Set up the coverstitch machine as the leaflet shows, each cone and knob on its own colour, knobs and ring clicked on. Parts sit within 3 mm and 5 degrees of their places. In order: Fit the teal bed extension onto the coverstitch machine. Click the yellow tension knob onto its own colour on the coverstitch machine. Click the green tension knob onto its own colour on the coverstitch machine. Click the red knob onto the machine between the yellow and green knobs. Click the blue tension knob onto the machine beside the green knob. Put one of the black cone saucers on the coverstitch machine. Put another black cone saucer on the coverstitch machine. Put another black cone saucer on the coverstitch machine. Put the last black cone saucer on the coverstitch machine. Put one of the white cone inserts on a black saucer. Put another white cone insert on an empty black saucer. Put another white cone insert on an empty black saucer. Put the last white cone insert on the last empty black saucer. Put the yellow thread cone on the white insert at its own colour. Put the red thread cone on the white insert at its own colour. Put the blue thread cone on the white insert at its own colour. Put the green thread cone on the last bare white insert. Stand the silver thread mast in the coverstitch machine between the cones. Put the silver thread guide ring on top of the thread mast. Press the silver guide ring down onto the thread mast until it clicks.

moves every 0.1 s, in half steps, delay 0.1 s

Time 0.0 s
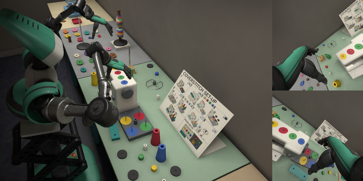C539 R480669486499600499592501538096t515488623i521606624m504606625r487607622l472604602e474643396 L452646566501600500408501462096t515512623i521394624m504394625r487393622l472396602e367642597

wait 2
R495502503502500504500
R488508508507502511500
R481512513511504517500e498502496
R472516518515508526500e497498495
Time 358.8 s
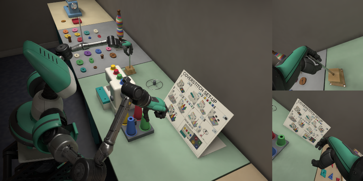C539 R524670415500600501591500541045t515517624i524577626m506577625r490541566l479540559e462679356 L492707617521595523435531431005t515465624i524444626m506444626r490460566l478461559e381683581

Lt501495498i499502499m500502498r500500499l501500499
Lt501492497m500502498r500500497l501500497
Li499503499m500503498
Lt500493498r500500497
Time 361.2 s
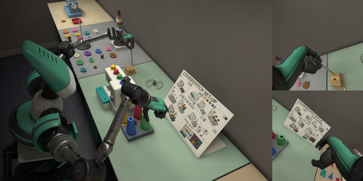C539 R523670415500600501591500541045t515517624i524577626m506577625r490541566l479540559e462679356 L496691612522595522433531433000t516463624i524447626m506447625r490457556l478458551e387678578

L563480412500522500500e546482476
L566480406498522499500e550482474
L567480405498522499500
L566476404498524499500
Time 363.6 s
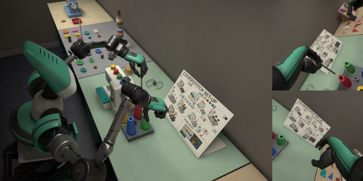C539 R524670415500600501591500541045t515517624i524577626m506577625r490541566l479540559e462679356 L511666489526596494406527520000t516462624i524447625m506447625r490457556l478459551e419661551

L458554426500516503500t500493498m500503498e506514502
L475576455500510500500e507522511
L487582481500506500500t500491497i498504499m500504498e503532521
L495572496t500492497e502528520
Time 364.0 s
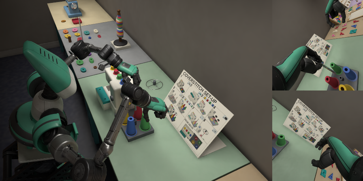C539 R524670415500600501591500541045t515517624i524577626m506577625r490541566l479540559e462679356 L501673471524597491409525532000t516462624i524447625m506447625r490457556l478458551e420662550

L498560499t500493498i499504499m500503499
L500538500l501501501
L500528500
L500512500
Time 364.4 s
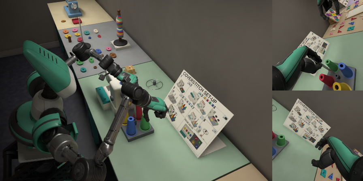C539 R524670415500600501591500541045t515517624i524577626m506577625r490541566l479540559e462679356 L500687470524597490409526534000t516462624i524447626m507447626r490457556l478458551e420667553

hold
hold
hold
L499500502
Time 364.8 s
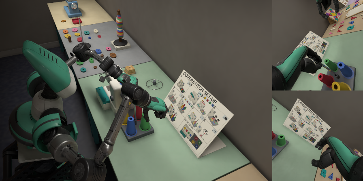C539 R524670415500600501591500541045t515517624i524577626m506577625r490541566l479540559e462679356 L500689470524597490409526534000t516462624i524447626m507447626r490457556l479459552e420668554

L499502504
L498502506
L496500507
L496500507
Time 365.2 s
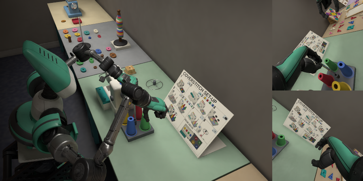C539 R524670415500600501591500541045t515517624i524577626m506577625r490541566l479540559e462679356 L500689471524597490409526534000t516462624i524447626m507447626r490457556l479459552e420668554

hold
L499502502
hold
hold
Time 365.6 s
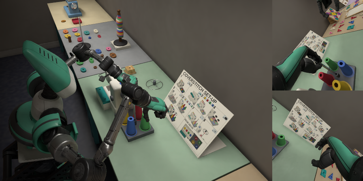C539 R524670415500600501591500541045t515517624i524577626m506577625r490541566l479540559e462679356 L500690472524597490409526534000t516462624i524447626m507447626r490457556l479459552e420669555

hold
L497500500
L496500499
L496502499
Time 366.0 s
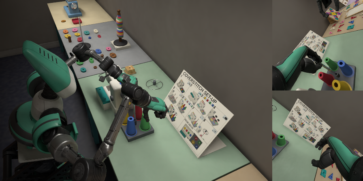C539 R524670415500600501591500541045t515517624i524577626m506577625r490541566l479540559e462679356 L500690472524597490409526534000t516462624i524447626m507447626r490457556l479459552e419669555

L497504497
L497504497
L497504497
L498504499
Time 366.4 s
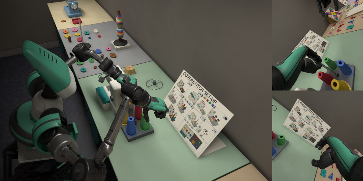C539 R524670415500600501591500541045t515517624i524577626m506577625r490541566l479540559e462679356 L499691472524597490409526534000t516462624i524447626m507447626r490457556l479459552e419669555

L502506501
L502506501
L502506501
L502508501
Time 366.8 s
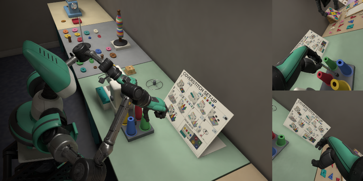C539 R524670415500600501591500541045t515517624i524577626m506577625r490541566l479540559e462679356 L499692472524597490409526534000t516462624i524447626m507447626r490457556l479459552e420670555

L502510501
L500506500
hold
hold
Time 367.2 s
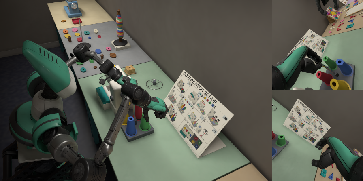C539 R524670415500600501591500541045t515517624i524577626m506577625r490541566l479540559e462679356 L500694472523597490409526534000t516462624i524447626m507447626r490457556l479459552e420671556

L503500497
L506504492
L509508492
L508510494
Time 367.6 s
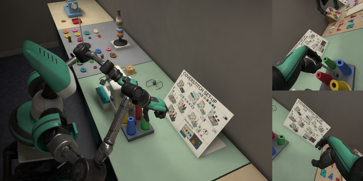C539 R524670415500600501591500541045t515517624i524577626m506577625r490541566l479540559e462679356 L500694471524597490409526534000t516462624i524447626m507447626r490457556l479459552e420671555

L505514497
L501518498e501500498
L498520499
L499518502
